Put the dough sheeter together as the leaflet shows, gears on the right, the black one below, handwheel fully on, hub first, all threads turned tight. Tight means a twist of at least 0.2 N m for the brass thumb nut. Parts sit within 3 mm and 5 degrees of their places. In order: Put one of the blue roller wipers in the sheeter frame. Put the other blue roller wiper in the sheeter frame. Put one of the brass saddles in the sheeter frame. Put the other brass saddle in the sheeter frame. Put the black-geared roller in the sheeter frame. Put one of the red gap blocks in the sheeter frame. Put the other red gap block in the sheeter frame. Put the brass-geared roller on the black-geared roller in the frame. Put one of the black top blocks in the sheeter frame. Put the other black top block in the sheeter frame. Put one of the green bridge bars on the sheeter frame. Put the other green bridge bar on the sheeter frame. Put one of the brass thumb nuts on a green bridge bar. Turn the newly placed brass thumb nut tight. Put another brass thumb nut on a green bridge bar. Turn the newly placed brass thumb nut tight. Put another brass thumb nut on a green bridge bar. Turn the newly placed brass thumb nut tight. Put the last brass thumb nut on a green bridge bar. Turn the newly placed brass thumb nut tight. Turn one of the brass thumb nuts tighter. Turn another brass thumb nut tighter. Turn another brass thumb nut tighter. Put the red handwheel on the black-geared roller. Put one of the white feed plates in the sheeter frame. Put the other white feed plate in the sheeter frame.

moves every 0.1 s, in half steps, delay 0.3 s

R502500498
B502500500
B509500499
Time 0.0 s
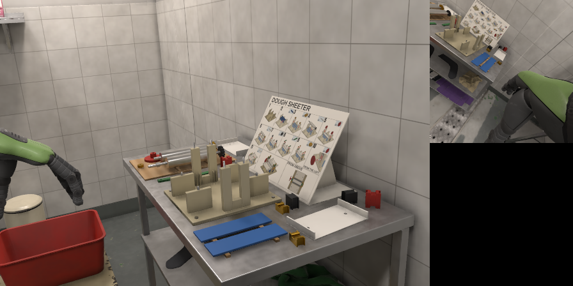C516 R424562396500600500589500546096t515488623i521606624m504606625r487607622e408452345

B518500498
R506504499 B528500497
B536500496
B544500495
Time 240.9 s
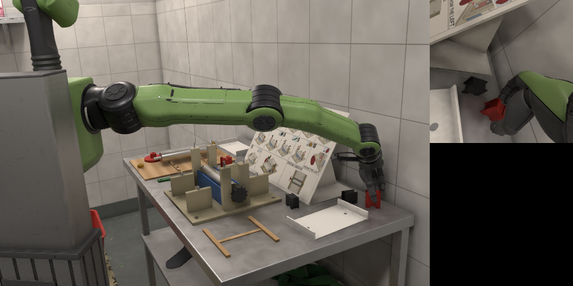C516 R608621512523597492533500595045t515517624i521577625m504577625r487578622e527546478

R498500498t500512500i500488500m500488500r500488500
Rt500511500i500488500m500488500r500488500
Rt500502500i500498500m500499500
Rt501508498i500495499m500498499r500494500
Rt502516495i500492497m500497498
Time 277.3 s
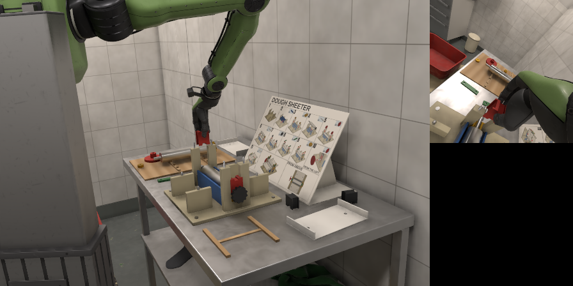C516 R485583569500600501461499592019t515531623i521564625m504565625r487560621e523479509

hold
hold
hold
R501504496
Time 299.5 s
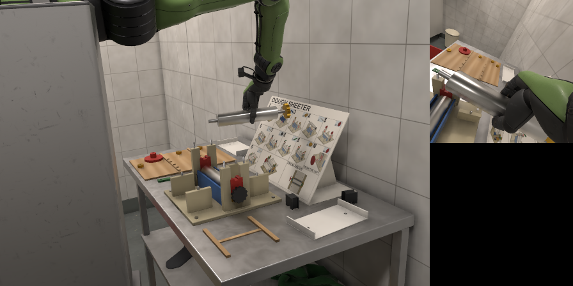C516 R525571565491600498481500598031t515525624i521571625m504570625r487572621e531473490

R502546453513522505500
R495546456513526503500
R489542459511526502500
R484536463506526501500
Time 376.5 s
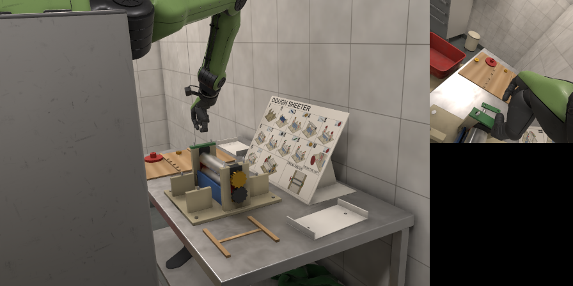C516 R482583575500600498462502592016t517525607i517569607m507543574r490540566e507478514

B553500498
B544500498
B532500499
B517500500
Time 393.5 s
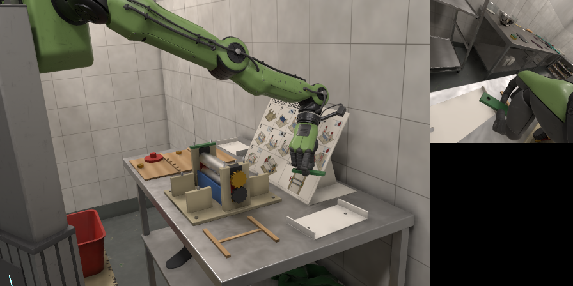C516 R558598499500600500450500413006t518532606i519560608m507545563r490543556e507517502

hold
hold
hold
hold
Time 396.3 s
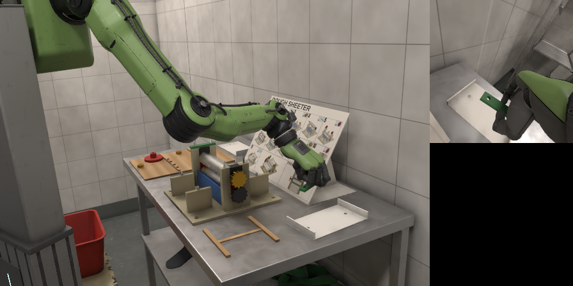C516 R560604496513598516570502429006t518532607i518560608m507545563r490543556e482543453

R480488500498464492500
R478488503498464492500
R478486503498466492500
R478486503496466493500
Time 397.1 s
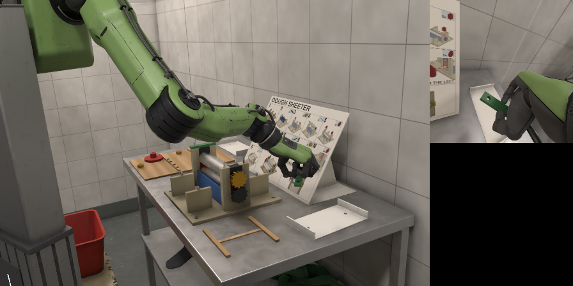C516 R552599497514597519596491472006t518532607i518560608m507545563r490543556e479536435

hold
hold
hold
hold
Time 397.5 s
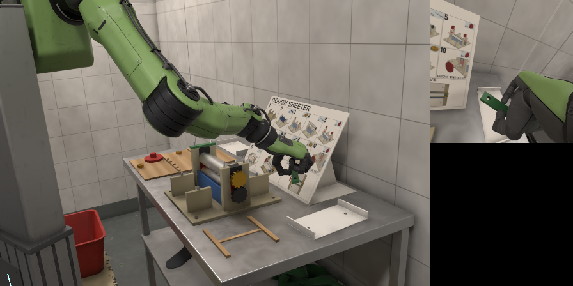C516 R549597498514597520599488488006t518532607i518560608m507545563r490543556e479532430

R498502498
hold
hold
R500500498
hold
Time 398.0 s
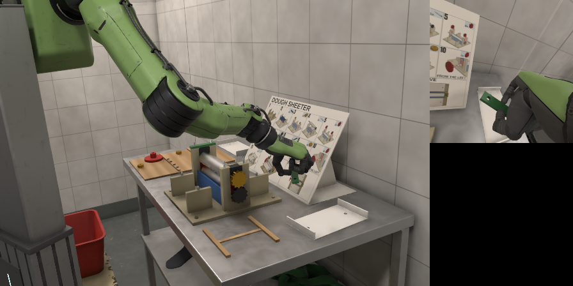C516 R549598498514597520599488488006t518532607i518560608m507545563r490543556e479533430

R496498499500498500500
R488492501497484497500
R480486502497470495500
R476484503497466495500
R475484505497464495500
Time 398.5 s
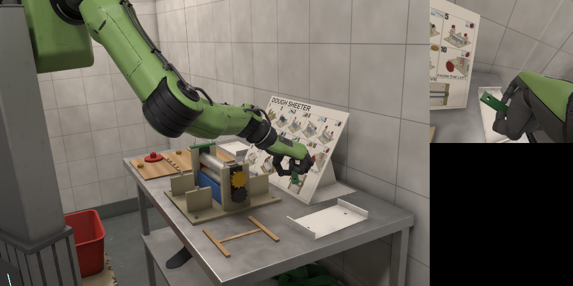C516 R549598498514597520599488490006t518532607i518560608m507545563r490543556e479533430

R473484506497464495500
R473482506495464495500
R473482506495464495500
R473482506497464497500
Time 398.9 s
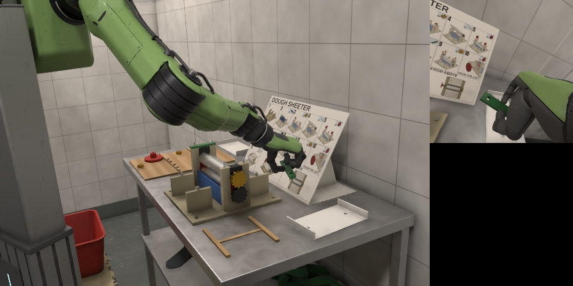C516 R544594500513597521597483520006t518532607i518560608m507545563r490543556e481523423

R473482506497464497500
R473482506495464497500
R473482506495466497500
R473482508495464497500
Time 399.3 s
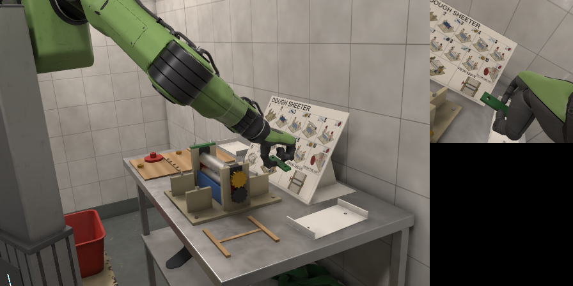C516 R538590502511597521587481546006t518532607i518560608m507545563r490543556e486513420

R473480510495464497500
R473480510493464497500
R473482510494464499500
R473482510494464499500
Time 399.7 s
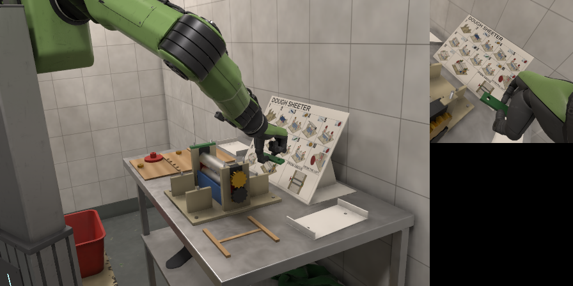C516 R533587504508598519573481566006t518532607i518560608m507545563r490543556e491506419

R476482511494464499500
R476482511494466499500
R476482511494466499500
R474482514496464499500
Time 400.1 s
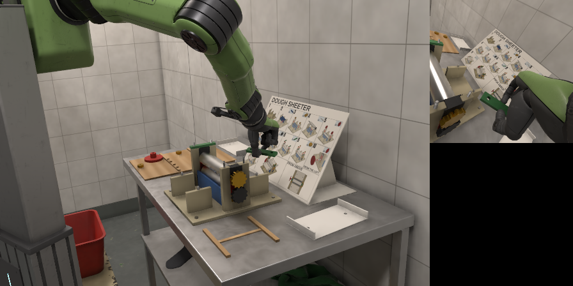C516 R527583507504599516549485586006t518532607i518560608m507545563r490543556e500492424

R474482514496464499500
R474482512493464497500
R474482512494464499500
R474482514494464499500
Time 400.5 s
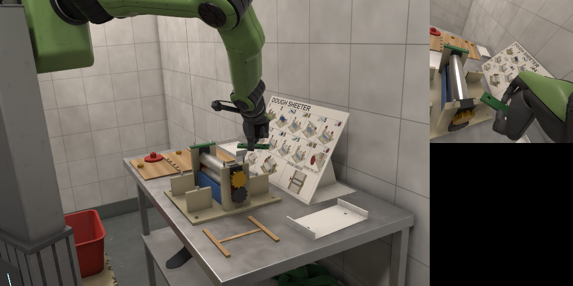C516 R523580510502599513528487595006t518532607i518560608m507545563r490543556e505485428

R474482512494464499500
R474482512494464499500
R474480512494466499500
R474482512494466499500
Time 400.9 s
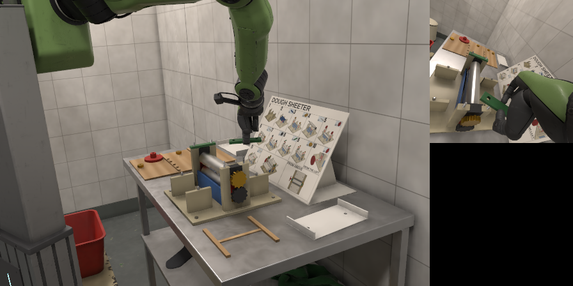C516 R516576514500600507497493600006t518532607i518560608m507545563r490543556e513474440

R475484509494468499500
R479486508496474501500
R482488504496482501500
R488492501498486500500
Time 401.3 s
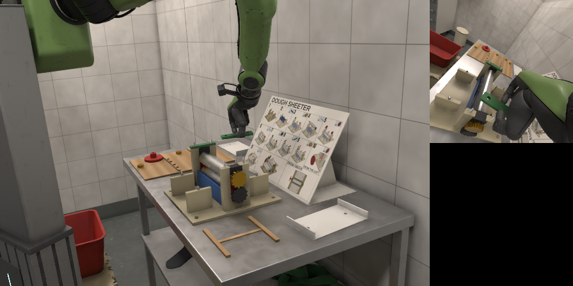C516 R512573516499600503474497597006t518532607i518560608m507545563r490543556e516467448

R493494497
R497496497500498500500
hold
hold
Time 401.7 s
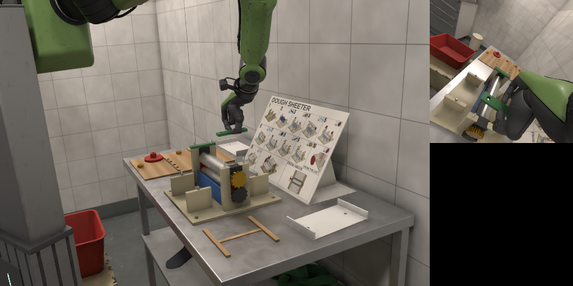C516 R509571518499600500461499592006t518532607i518560608m507545563r490543556e518463456

R499500496
R499508496e500508502
R498524498e500524502
R498540498e500538502
R500548498t498503498e500544502
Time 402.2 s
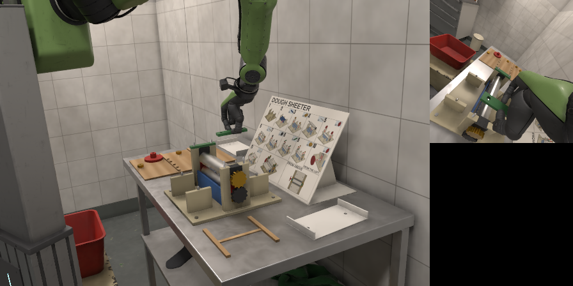C516 R509571518499600500461499592006t518532607i518560608m507545563r490543556e518462456

R500548498e500544502
R500544500e500542502
R498530500e501534504
R498512500
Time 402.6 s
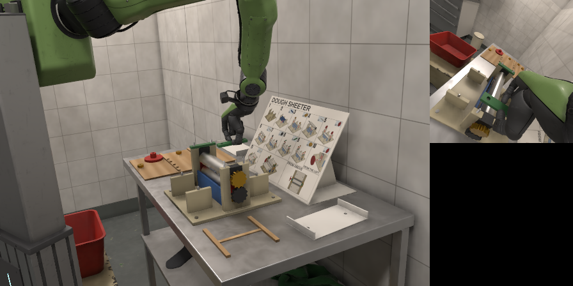C516 R509582518499600500461500592006t517532607i518560608m507545563r490543556e518473456

hold
hold
R497500495
hold
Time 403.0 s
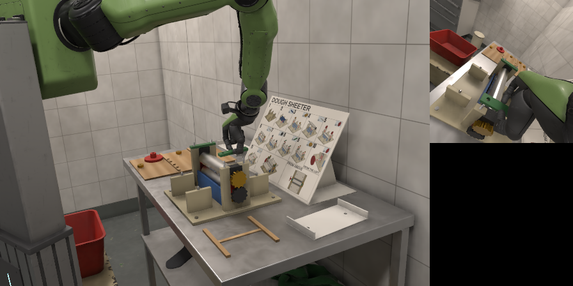C516 R509586518499600500461499592006t517532607i518560608m507545563r490543556e518477457

R499500496
R500498498496500501500
R500498498493498504500
R500498498493498504500
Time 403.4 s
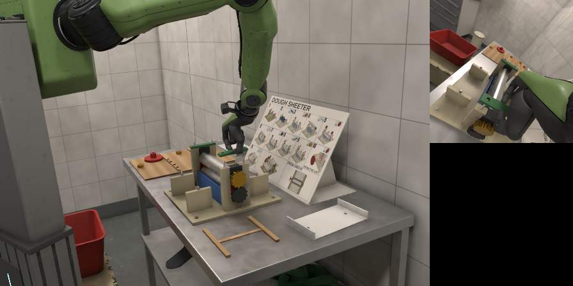C516 R509586518499600500461499592006t517532607i518560608m507545563r490543556e518477456

R502498498495498503500
hold
R499498496498500500500
hold
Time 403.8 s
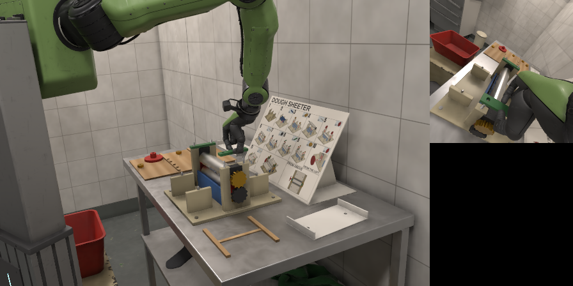C516 R509586518496600495460503592006t517532607i518560608m507545563r490543556e518476460

hold
hold
hold
hold
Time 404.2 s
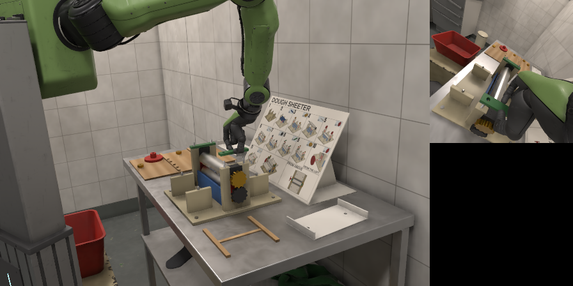C516 R509586518496600494460504592006t517532607i518560608m507545563r490543556e519475462

hold
hold
R498496498500500502500
R498494498500498502500
R500496498500498502500
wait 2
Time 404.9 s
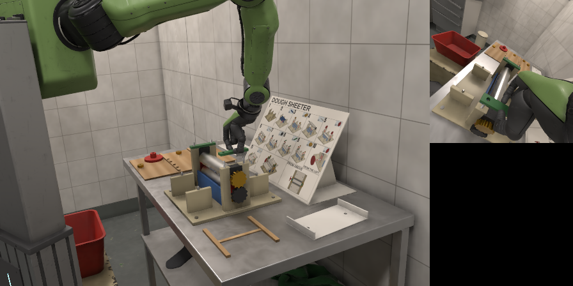C516 R509585518495600494460503591006t517532607i518560608m507545563r490543556e519475462

R497500497
R497508497e500510502
R498522498e500524502
R498530498e501532504
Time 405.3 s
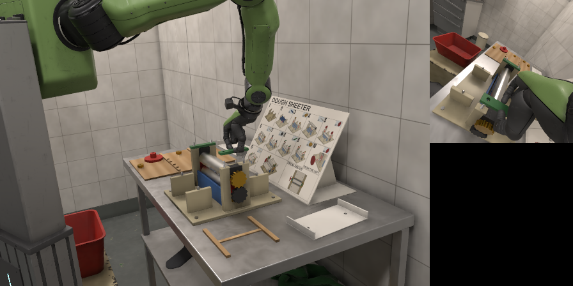C516 R509585518495600494459503591006t517532607i518560608m507545563r490543556e519475462

R500526498e501526504
R500512498
hold
hold
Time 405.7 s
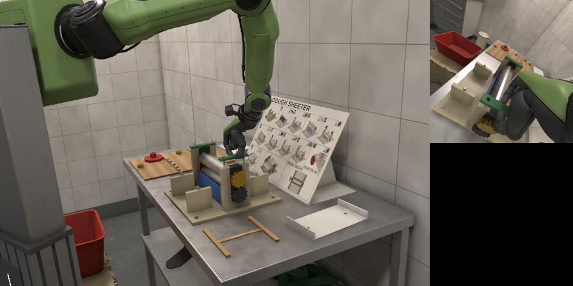C516 R509590518494600494459503591006t517532607i518561608m507545563r490543556e519479462

hold
hold
hold
R500508498e500508502
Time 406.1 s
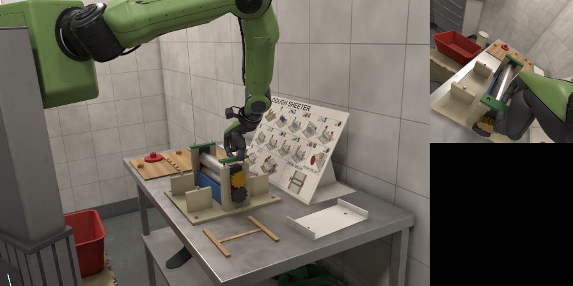C516 R509591518495600494459503591006t517532607i518561608m507545563r490543556e519481462

R497518497e500518502
R498520498e500520502
R500510498
hold
hold
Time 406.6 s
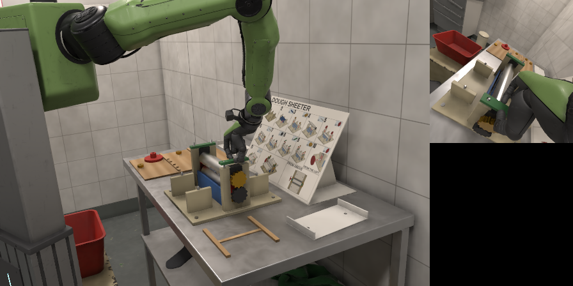C516 R509593518495600494459503591006t517532607i518561608m507545563r490543556e519483462

R497498497
hold
Rt500502499i501494497
Rt500501500i500497499
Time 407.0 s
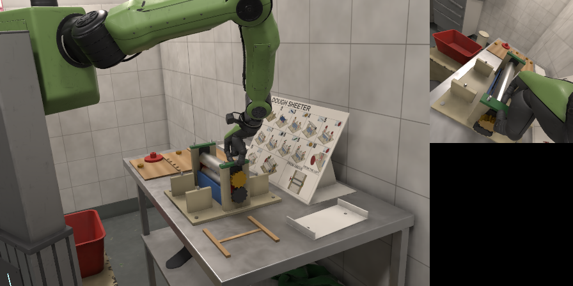C516 R509595518494600494459503591006t516532607i518561608m507545563r490543556e519484462

Rt500499500i500501500
Rt500498500i500502500
Rt500496501i500503500
Rt500496500i500504500
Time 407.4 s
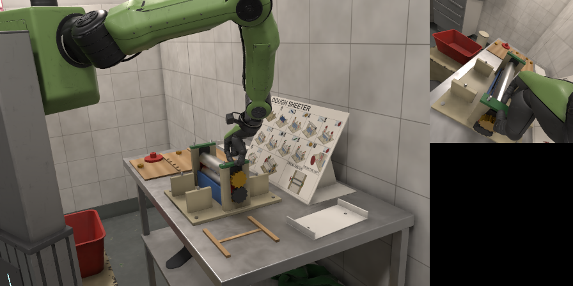C516 R509595518494600494459503591007t517531607i518561608m507545563r490543556e519484462

Rt500495499i499506499m500499504r500499504
Rt500497499m500499506r500498506
Ri499503500m500500506r500498507
Rm499500506r500499505
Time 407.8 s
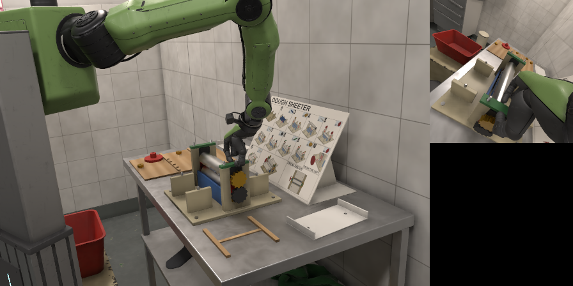C516 R509595518494600494459503591013t517527607i518565608m507545563r490543556e519484462

Rm499499505r500500504
Rm500499504
hold
hold
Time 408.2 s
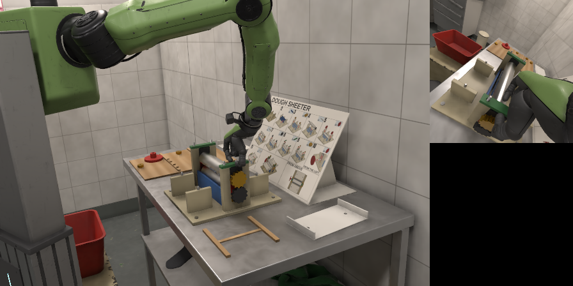C516 R509595518494600494459503591017t517525606i517569608m507544570r490540563e519484462

R497496497
R497486497e500486502
R499470496e500470502
R499454496e500458502
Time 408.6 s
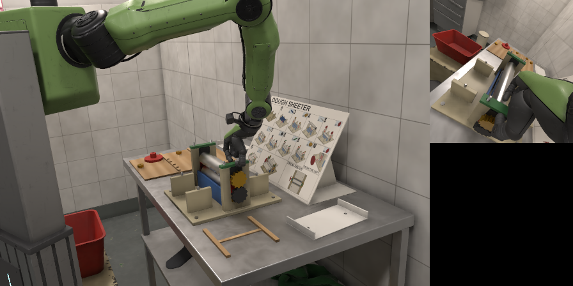C516 R509595518494600494459503591016t517525606i517569608m506543574r490541566e519484462

R497446497e500452502
R497444497e500452502
R499446494e500454502
R498452492e500456502
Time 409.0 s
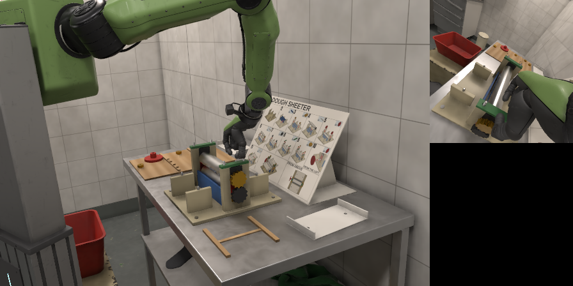C516 R509586518494600494459503591016t517525606i517569608m506543574r490541566e519476462

R498462492e500458502
R498478492e500474502
hold
hold
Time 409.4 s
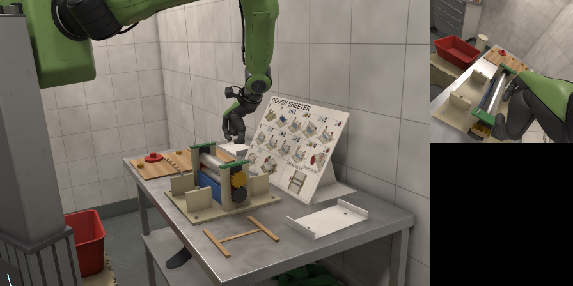C516 R509576518494600494459503591016t517525606i517569608m506543574r490541566e519466462

hold
hold
hold
Rt501499502i500502503
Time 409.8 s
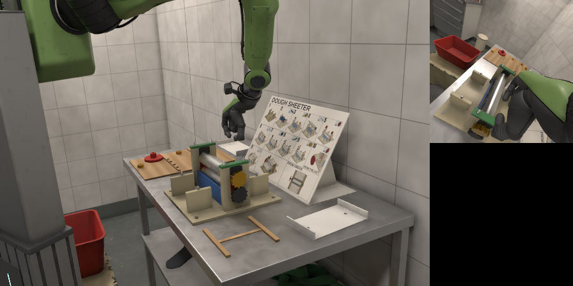C516 R509576518494600494459503591016t517525606i517569608m506543574r490541566e519465462

Rt501492510i498511512
Rt501479517i498525517
Rt500470514i499531511
Rt500472506i500520504
Rt498484500i501511499
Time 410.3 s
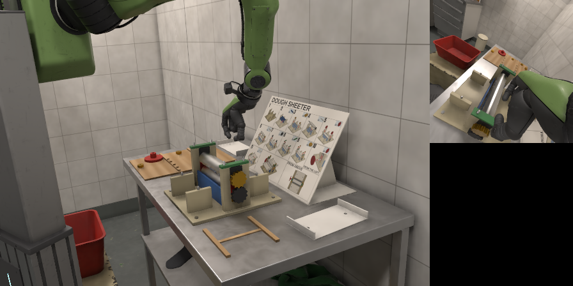C516 R509576518494600494459503591025t518520613i515577617m506543574r490541566e519465462

hold
Rt498498499
hold
B500500502
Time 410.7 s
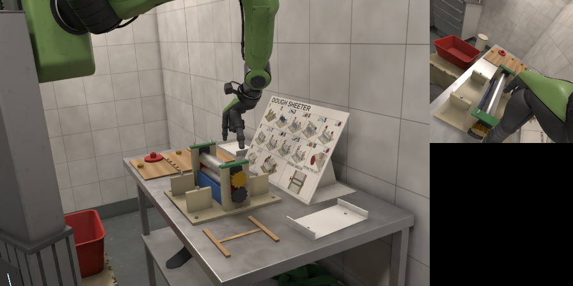C516 R509576518494600494459503591069t517490624i515603624m506543574r490541566e519465462

B500500510
B500500521
R498498498 B500500532
B500500542
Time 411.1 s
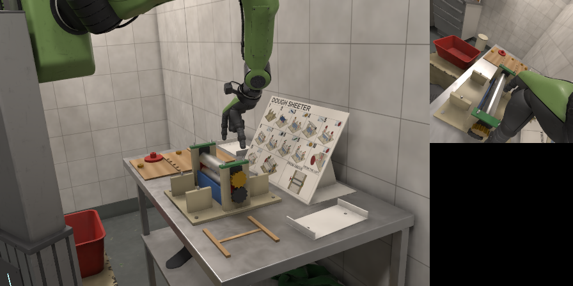C516 R509576518494600494459503591072t515488623i516606624m506543574r490541566e519465462

B500500552
R498498498 B500500559
B500500565
R498498498 B500500571
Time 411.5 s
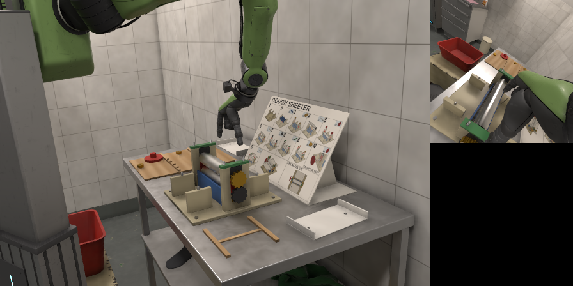C516 R506576528495600494451503587072t515488623i516606624m506543574r490541566e520465473

B500500575
B500500577
B500500578
B500500577
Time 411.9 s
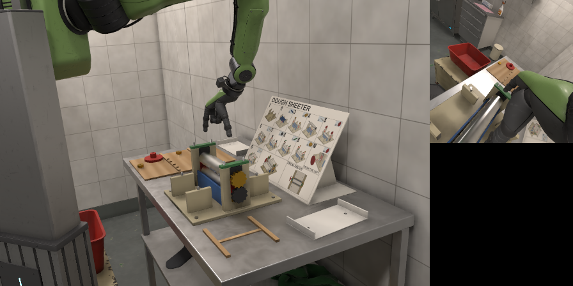C516 R496576550496600493435503576072t515488623i516606624m506543574r490541566e521465499

R499498496 B500500576
B500500572
B500500567
B500500560
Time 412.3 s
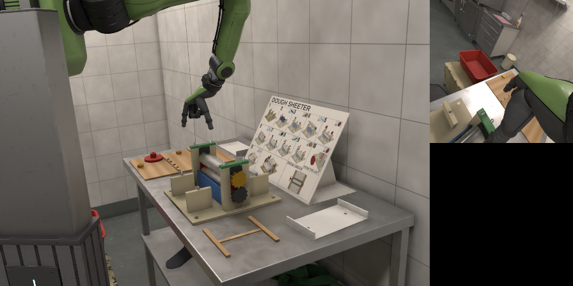C516 R478576573498600492419503558072t515488623i516606624m506543574r490541566e515465529

B500500553
B500500544
B500500534
R503500495 B500500524
